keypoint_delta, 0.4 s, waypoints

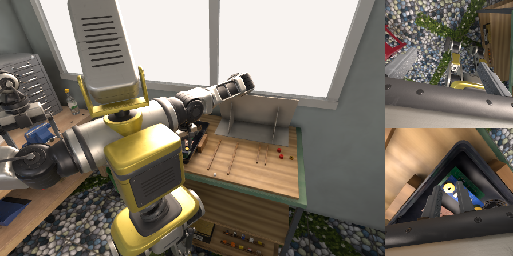R -65 688 847, -1 100 0, -82 -1 -57, 27. L -540 398 556, 0 100 0, 80 0 61, 110. Base. Camera 768, -3 56 83, 100 5 0

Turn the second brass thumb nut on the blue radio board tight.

R500499500477501503524501498 L500500500500500501500500501 B500500500
